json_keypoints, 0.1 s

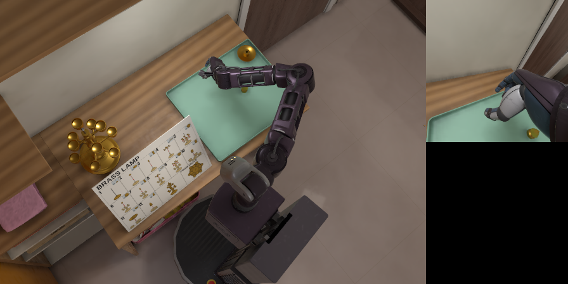R 503 -373 179, 36 22 -91, 51 -86 0, 25, tips 12 13 104, 12 65 105, 5 36 62, -9 34 55, -18 34 49. Base. Camera 28 262 1688, 16 -27 -95, -75 -66 6
{"arm": {"points": [460.3, -399.3, 288.0, 491.9, -354.2, 179.1, 514.8, -392.7, 179.0], "thumb": [12.5, 13.2, 104.2], "index": [12.4, 65.1, 105.3], "middle": [5.4, 36.3, 62.4], "ring": [-8.6, 33.7, 55.3], "little": [-18.3, 33.5, 49.3]}, "base": [0.0, 0.0, 0.000]}

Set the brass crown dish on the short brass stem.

{"arm": {"points": [453.5, -438.0, 272.7, 488.0, -394.9, 163.8, 508.4, -435.3, 163.6], "thumb": [12.1, 13.0, 104.2], "index": [12.4, 65.6, 105.3], "middle": [5.4, 36.3, 62.5], "ring": [-8.6, 33.7, 54.7], "little": [-17.7, 33.6, 48.8]}, "base": [0.0, -0.2, 0.001]}
